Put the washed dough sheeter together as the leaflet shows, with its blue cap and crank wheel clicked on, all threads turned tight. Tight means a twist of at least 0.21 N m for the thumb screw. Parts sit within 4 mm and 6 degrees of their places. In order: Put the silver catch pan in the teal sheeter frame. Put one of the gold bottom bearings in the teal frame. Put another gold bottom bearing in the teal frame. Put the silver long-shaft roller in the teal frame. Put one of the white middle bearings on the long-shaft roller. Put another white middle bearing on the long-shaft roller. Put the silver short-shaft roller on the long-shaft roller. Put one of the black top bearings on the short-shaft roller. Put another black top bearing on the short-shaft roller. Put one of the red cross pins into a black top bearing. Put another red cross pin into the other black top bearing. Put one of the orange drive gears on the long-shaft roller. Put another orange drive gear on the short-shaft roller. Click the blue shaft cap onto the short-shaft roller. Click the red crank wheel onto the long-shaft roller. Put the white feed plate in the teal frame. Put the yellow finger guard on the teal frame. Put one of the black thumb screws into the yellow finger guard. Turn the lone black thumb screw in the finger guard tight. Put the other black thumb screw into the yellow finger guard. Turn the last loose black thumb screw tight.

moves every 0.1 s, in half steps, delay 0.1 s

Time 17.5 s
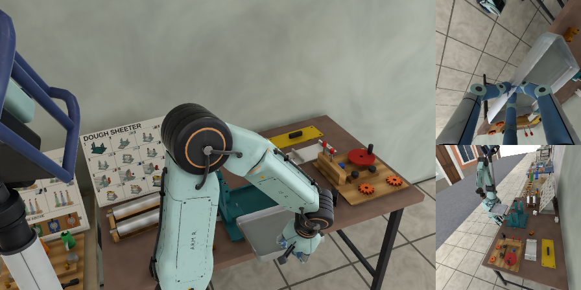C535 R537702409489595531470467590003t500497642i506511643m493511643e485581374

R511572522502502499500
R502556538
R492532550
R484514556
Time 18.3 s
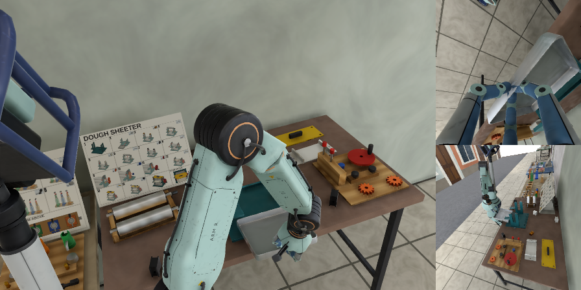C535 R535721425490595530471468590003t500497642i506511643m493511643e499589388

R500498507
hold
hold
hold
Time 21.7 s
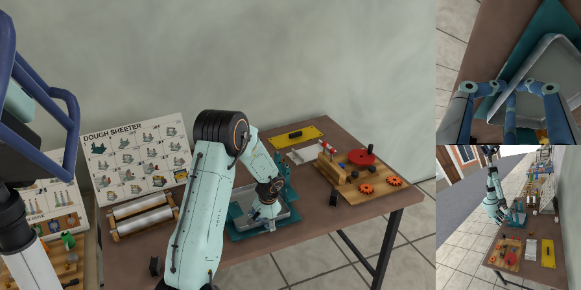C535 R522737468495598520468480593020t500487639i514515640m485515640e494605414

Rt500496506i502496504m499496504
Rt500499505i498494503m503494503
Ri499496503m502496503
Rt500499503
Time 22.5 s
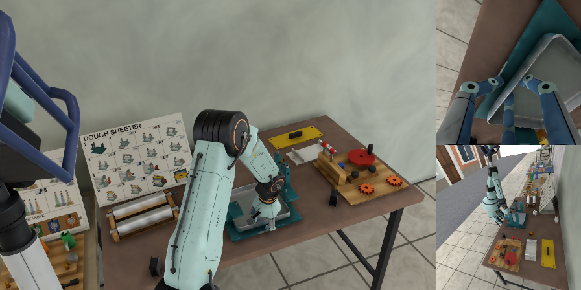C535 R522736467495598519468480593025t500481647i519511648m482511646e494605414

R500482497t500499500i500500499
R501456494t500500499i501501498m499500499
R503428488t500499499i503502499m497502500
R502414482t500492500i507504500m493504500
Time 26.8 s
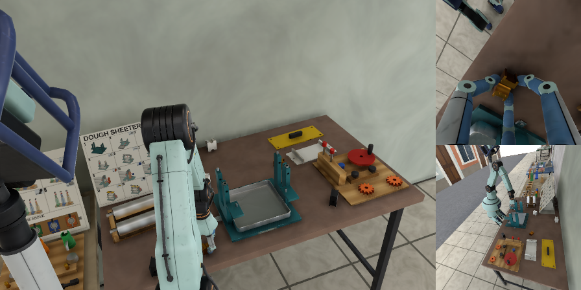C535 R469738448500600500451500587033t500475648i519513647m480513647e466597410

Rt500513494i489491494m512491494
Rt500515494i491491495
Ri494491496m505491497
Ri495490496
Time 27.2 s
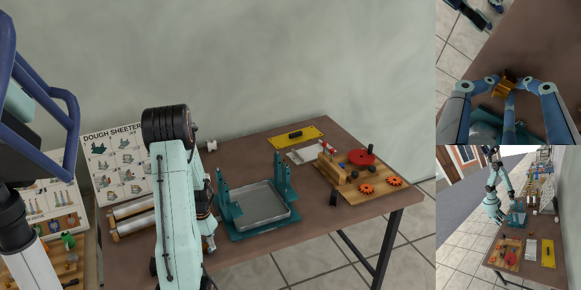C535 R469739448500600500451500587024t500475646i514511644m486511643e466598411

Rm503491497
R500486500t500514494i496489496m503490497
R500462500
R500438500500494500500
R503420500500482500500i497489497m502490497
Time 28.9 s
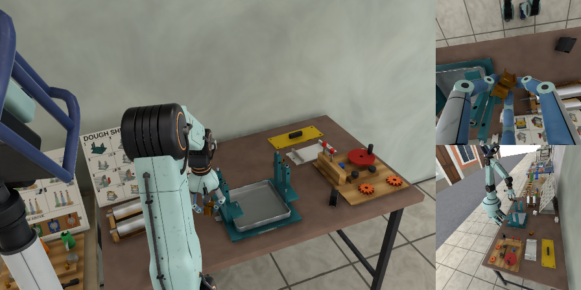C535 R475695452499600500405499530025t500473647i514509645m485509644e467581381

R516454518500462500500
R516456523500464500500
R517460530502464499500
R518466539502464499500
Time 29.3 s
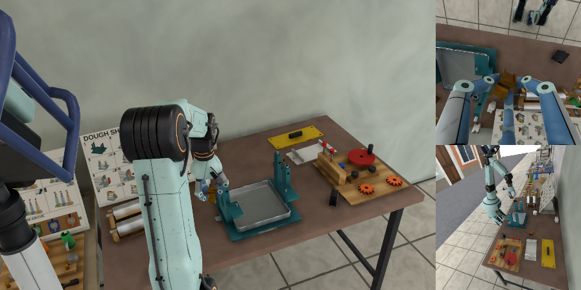C535 R478686455499600500400499506025t500473647i514509645m485509644e467581380

R518476556500464500500
R519490578499466498500
R517508589499474498500t500518492i500489497m499491498
R513522587502484499500
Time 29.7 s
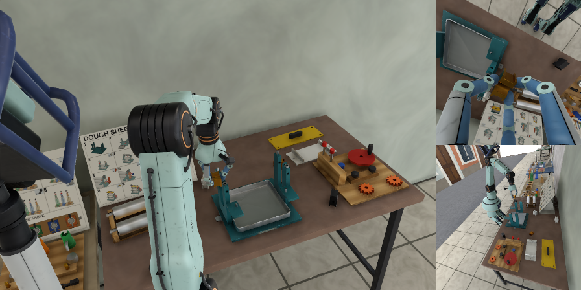C535 R482679468500600500403500476025t500473647i514509645m485509644e469584388

R509524567503492500500
R505516541
R504508519
R502502506502500499500
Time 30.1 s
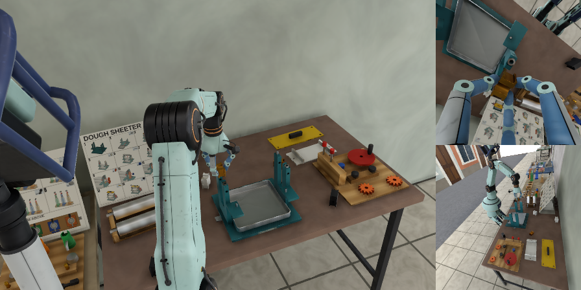C535 R484684482500600499405499468025t500474647i514509645m485509644e471591402

hold
hold
hold
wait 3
R499502498499500496500
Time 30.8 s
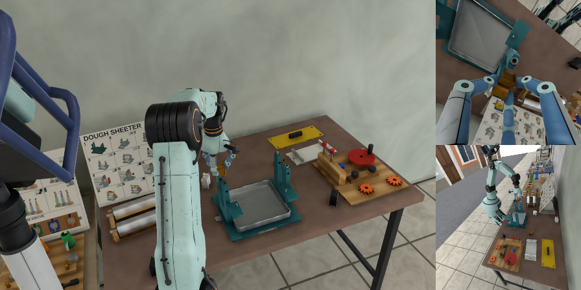C535 R485684483500600500405500468025t500474647i514509645m485509644e471592402

R498506497500500493500
R498512497501500494500
R502516499
R503516500
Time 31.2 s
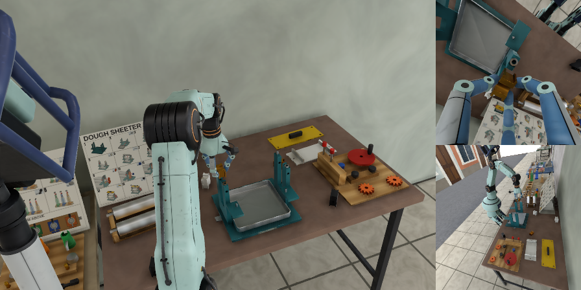C535 R484686483503600500405503468025t500474647i514509645m485509644e470591402

R500518500
R499518498
R499520498
R500528500
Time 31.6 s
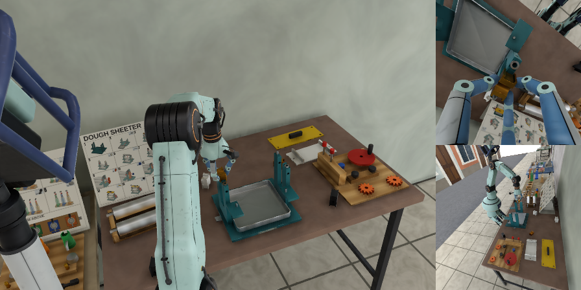C535 R485690483504600500405503468025t500474647i514509645m485509644e471592404

R500538500
R500546500502500499500
R499550498502500496500
R499544498507500485500
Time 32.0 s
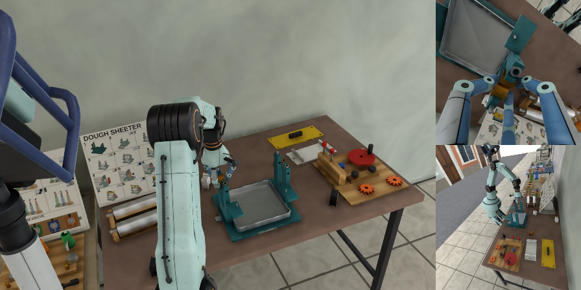C535 R485698483504600500405504468025t500474647i514509645m485509644e471594407

R498536497510500473500
R495528496511500467500
R495528496513500466500
R496532498512500465500
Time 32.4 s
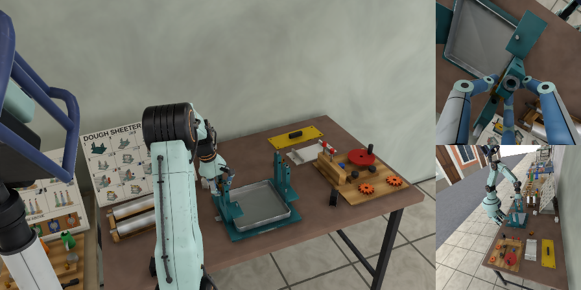C535 R484706483520598506407521469025t500473647i514510644m485509644e467595408

R498532497512500465500t500517494i491493495m509494495
R498532497512500465500
R498534497512500465500
R495534496512500465500
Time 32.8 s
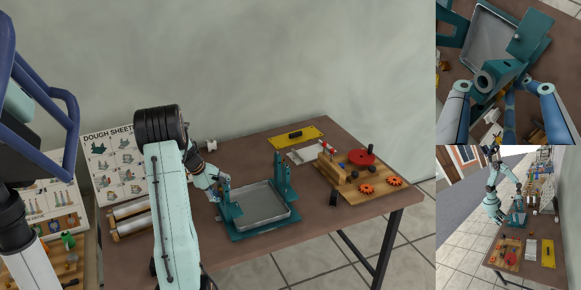C535 R484712483544589515416546472023t500472647i510510643m489511642e461597410

R492532496513500466500
R495532496508500477500
R496532498503500488500
R498528497i499494499m501496500
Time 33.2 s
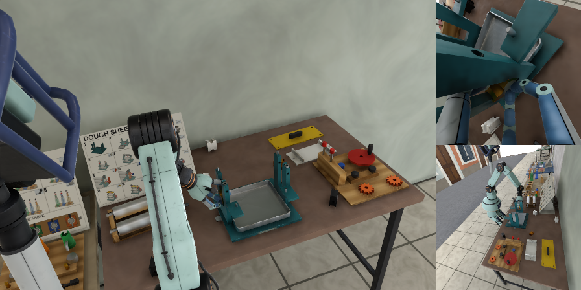C535 R484719483561576521428565475020t500469649i507509641m492508640e455603416

R498524497
hold
hold
hold
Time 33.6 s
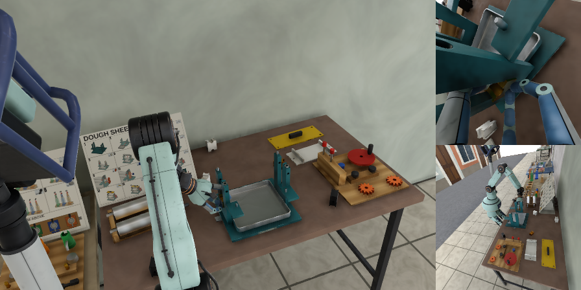C535 R484723483562575522429566476020t500468649i507508640m492508640e454606418

R499504498t500519492i501497500m499497500
Rt500510496i510502504m490502504
Rt500500497i520508506m481508506
Rt500496498i523510506m478510506
Rt500497498i521508504m481509504
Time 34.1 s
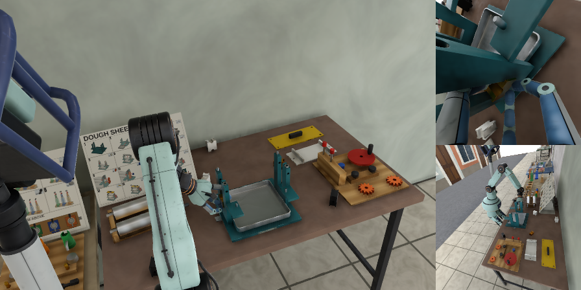C535 R484724483562575522429566476031t500466648i514511643m485511643e454607419

Rt500497499i511504501m491504501
Rt500499500i503501500m497501500
hold
R500500500
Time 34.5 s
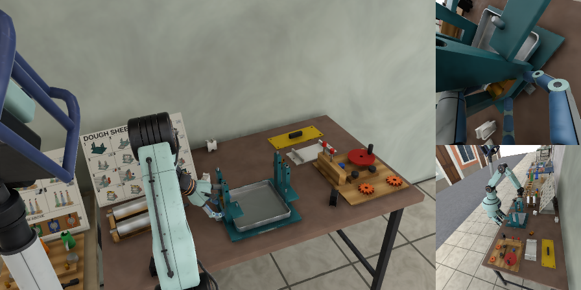C535 R484724482563575522429567476058t500463646i533519647m468518647e454607419

Rt500501500
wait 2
R492478496
R481456494
R465444488
R450438485500502500500
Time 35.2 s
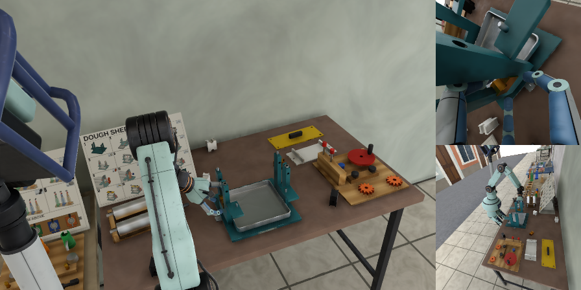C535 R482721482563575522429567476057t500464646i532519646m468518646e454604416

R437434491502506499500
R431434503504512502500
R445434512506522505500
R470434517507530507500
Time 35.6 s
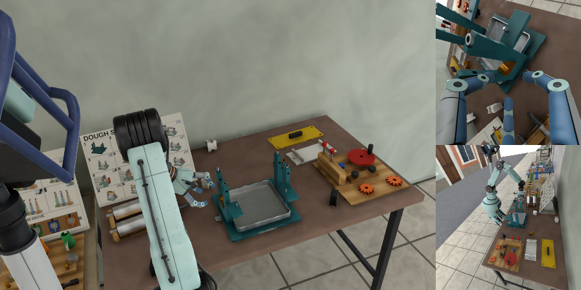C535 R471707480564574521429567479057t500464646i532518646m468518646e450598408

R493440517510534507500
R510448517510536507500
R519454516510534507500
R524458517510534507500
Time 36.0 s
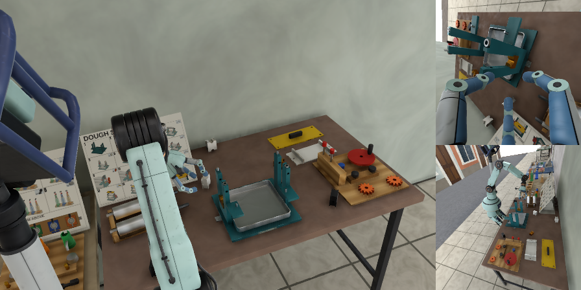C535 R466692483563577510422563504057t500464646i532518646m468518646e451597407

R530462515510534507500
R535466514510534507500
R538470515510534507500
R539472516511534509500
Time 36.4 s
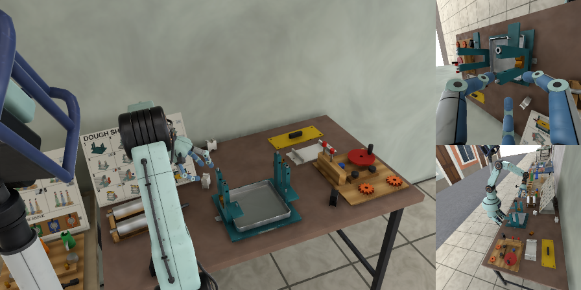C535 R472683486559581501423557529057t500464646i532518646m468518646e454597408

R543476516511534509500
R545480515510534510500
R548482515510534510500
R550484515511534509500
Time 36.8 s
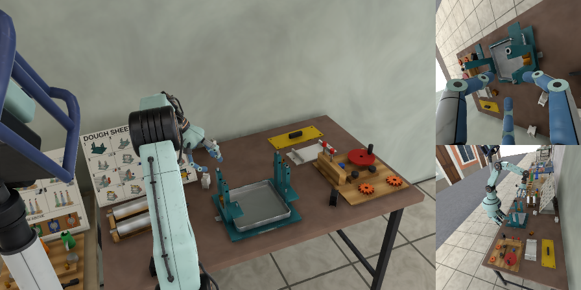C535 R481678489552585493429548552057t500464646i532518646m468518646e459599411

R553490516511534509500
R555496515510534510500
R556504516510532510500
R559512517513532511500
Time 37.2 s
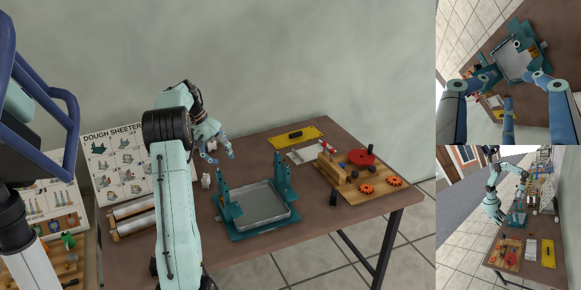C535 R492676492543590487442538573057t500464646i532518646m468518646e465601415

R562526515513532511500
R565540515511532512500
R560562516510528510500
R554582513509524509500
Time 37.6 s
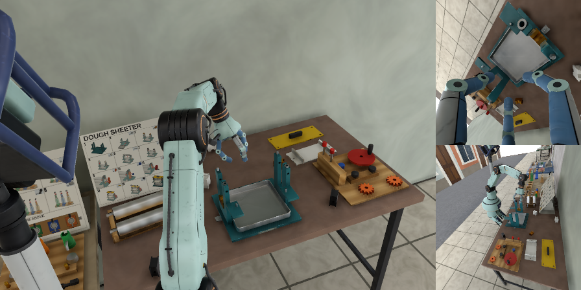C535 R505681495531594486459527587057t500464646i532518646m468518646e474606420

R539596509506516505500
R525594504505508504500
R511558502
R503520500
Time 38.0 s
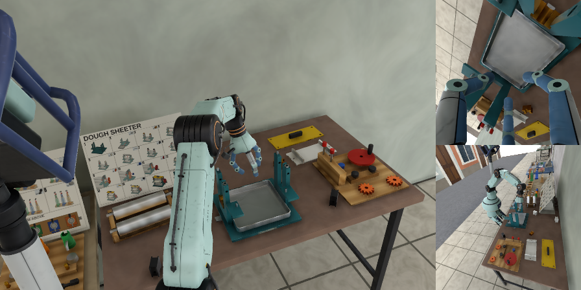C535 R514701497525596486470521593057t500464646i532519646m468518646e480613425

hold
R500498500500500500500
R500498500
hold
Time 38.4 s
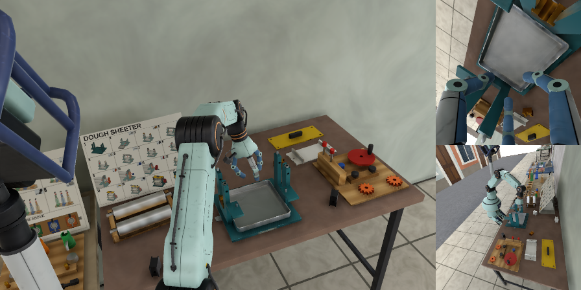C535 R515703497525596487470520593057t500464646i532519646m468518646e480614426

hold
B506496500
B517489500
B530481499
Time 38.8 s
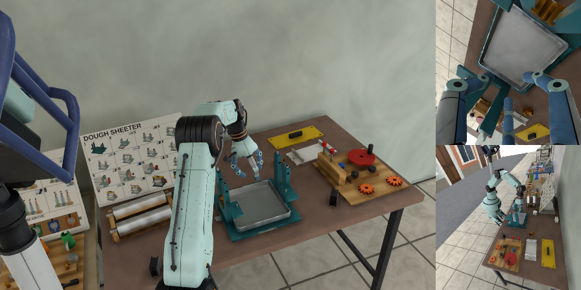C535 R515702498525596487470520593057t500464646i532519646m468518646e480614427

B540475499
B546471499
B550468499
B550468499
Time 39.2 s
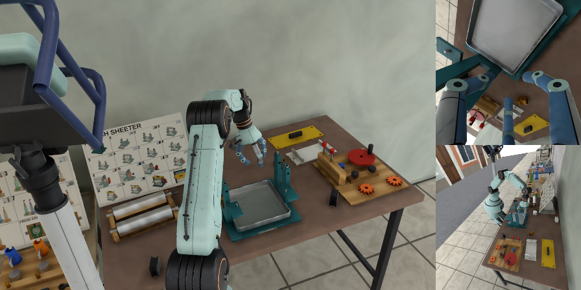C535 R521703520525596487470520593057t500464646i532519646m468518646e485614445

B547470499
B541473499
B533479499
B522486499
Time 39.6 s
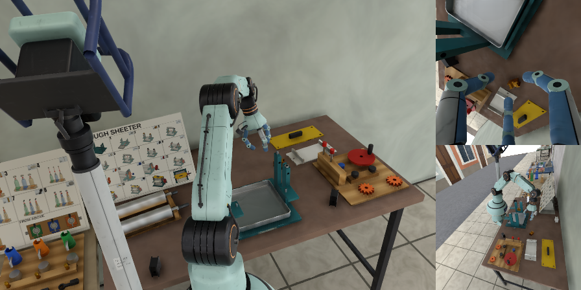C535 R527703543525596487471521593057t500464646i532519646m468518646e492614469

B510494499
hold
hold
hold
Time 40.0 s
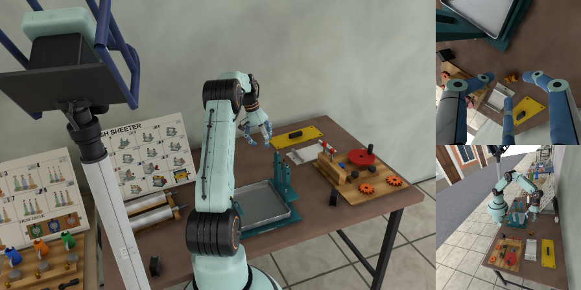C535 R529703547525596487471520593057t500464646i532519646m468518646e494614476

hold
hold
hold
hold
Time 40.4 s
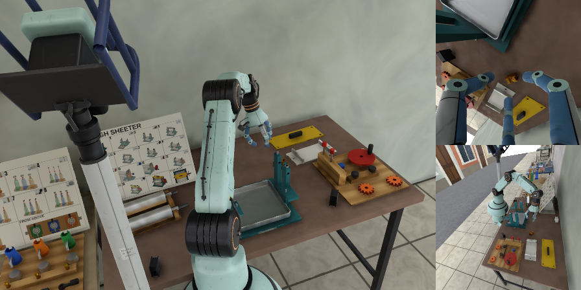C535 R529703547525596487471520593057t500464646i532519646m468518646e494614475

R514516510503512505500t500501500i498499500m501499500
R530530518509524509500t500506499i493496499m507496499
R537538520511528512500t500502500i497498500m503498500
R534536520513528511500t500507498i491495497m509495497
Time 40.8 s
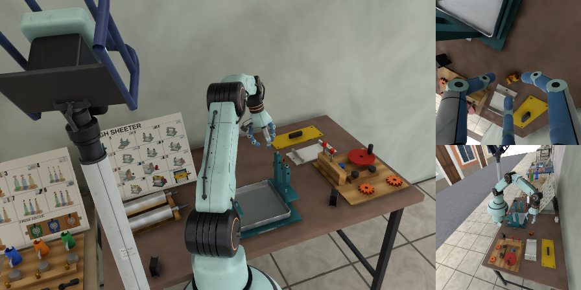C535 R533707549519597488481516597049t500467646i528516646m472516646e497617477

R534536520513530511500t500498501i502501501m498501501
R532536521511530512500m497502501
R535536522511528512500
R534536520510528510500t500499500i502501500
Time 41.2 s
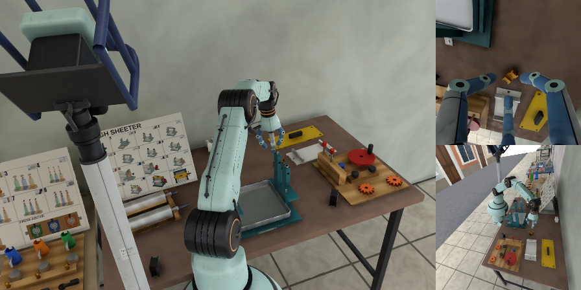C535 R540715554508599493502507600050t500467647i528516647m472516646e504625480

R530532518511526509500
R527528517510522507500
R518520512506516505500
R509512506502508503500
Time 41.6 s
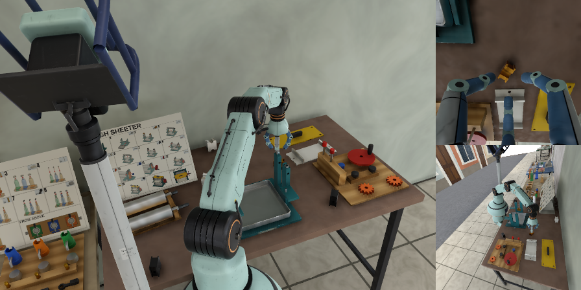C535 R546722558501600499520501598052t500466647i529517647m471517646e511633482

hold
hold
R500500500
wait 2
R502526499
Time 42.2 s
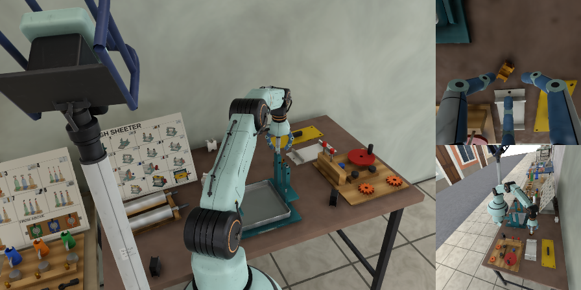C535 R547723558500600500522500598052t500466647i529517647m471517646e512635483

R500552497501502502500
R500558497
R500550500502500499500
R500542500
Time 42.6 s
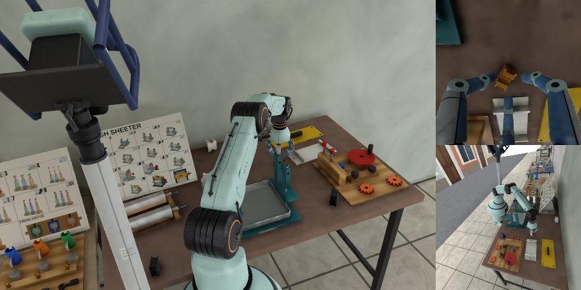C535 R547733558500600500523500597052t500466647i529517647m471517646e513638484

R500528500
R500516500
hold
hold
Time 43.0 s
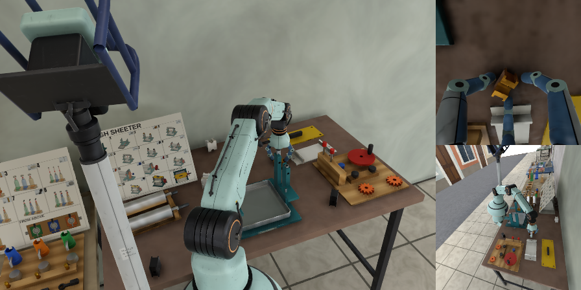C535 R547738558500600500522500597052t500466647i529517647m471517646e513641485

hold
Rt500512500i490494500m510494500
hold
Rt500512500i490494500m511494500
Rt500500499i499499499m501499499
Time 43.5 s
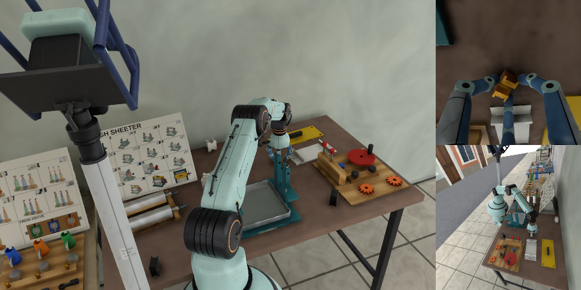C535 R547738558500600500522500597036t500474647i523513647m477513647e513641485

Rt500505496i495496496m505496496
Rt500510494i490492493m510492493
Rt500512495i489492494m510492494
Rt500514495i491492496m509491496
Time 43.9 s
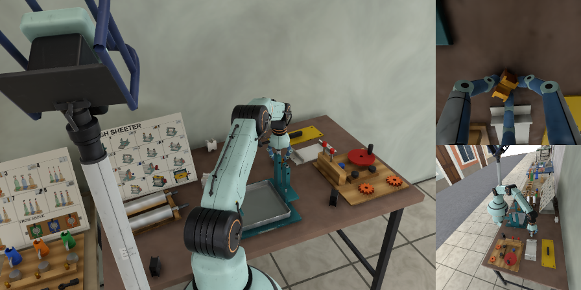C535 R547739558500600500522500597030t500475646i518512645m482512645e513642485

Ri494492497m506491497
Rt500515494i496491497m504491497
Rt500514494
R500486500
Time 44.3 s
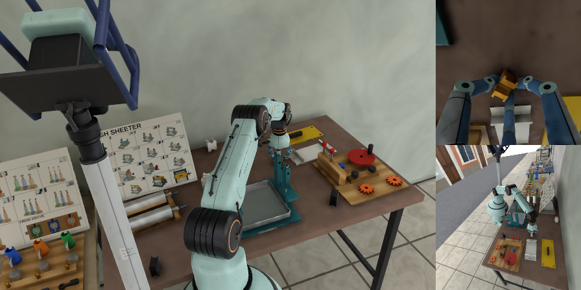C535 R547738558500600500522500597026t500475646i515511644m485511644e513641485

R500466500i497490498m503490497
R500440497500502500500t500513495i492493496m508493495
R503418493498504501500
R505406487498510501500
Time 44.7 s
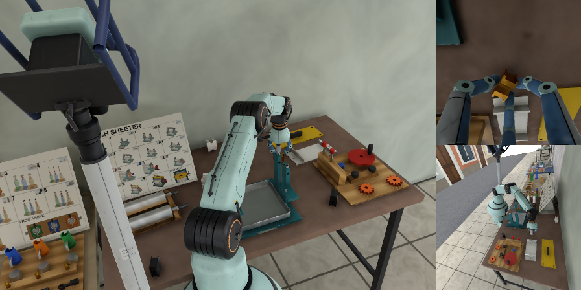C535 R547732558500600501523499597025t500475646i515511644m485511644e513637484

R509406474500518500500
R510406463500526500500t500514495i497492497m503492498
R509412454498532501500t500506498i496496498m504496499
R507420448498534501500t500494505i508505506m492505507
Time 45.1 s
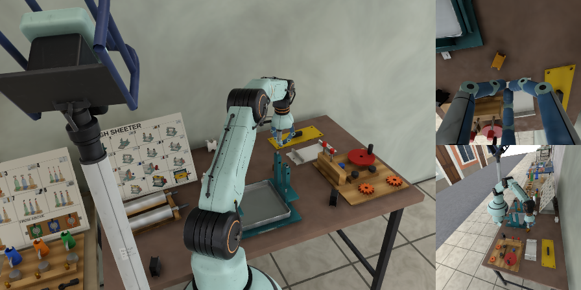C535 R549708551500600501538499592004t500488641i508504640m492504640e512624477

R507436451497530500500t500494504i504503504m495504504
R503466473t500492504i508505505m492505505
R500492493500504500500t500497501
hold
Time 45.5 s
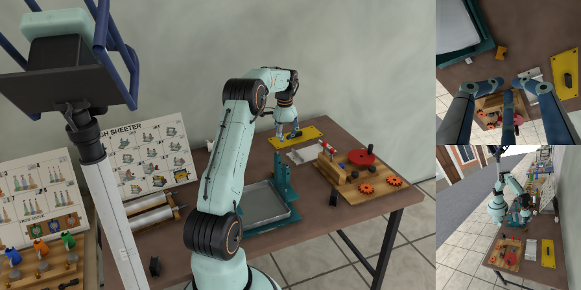C535 R550697543500600500553500585018t500482646i514508645m486508646e510612470

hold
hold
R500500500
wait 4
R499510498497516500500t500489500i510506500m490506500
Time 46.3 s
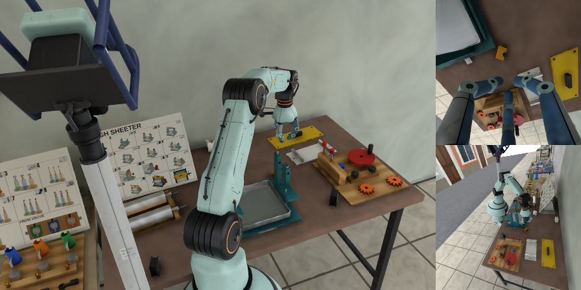C535 R550698543500600501553500585022t500481646i516509646m484509647e510612469

R499520498493532500500t500486500i512507500m488507500
R499526498490536500500
R500524500490536497500
R499524498490536497500
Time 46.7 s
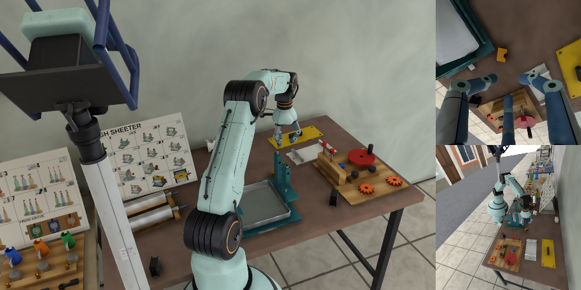C535 R549701543500600496568503573046t500468646i526515646m474515647e510615471

R499524498490536497500
R500524497492536496500
R500524497492536496500
R499524498492536496500
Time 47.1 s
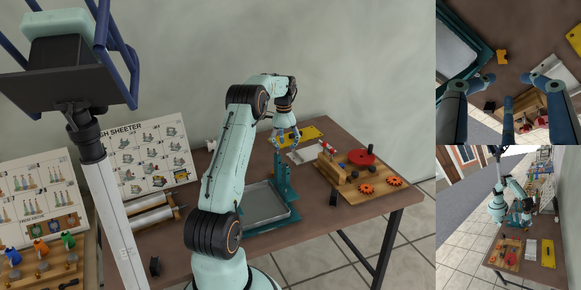C535 R549707542500599489586505551049t500467646i528516646m472516647e511619475

R499524498491536494500
R500524497491536494500
R500524500491536491500
R499524498491536491500
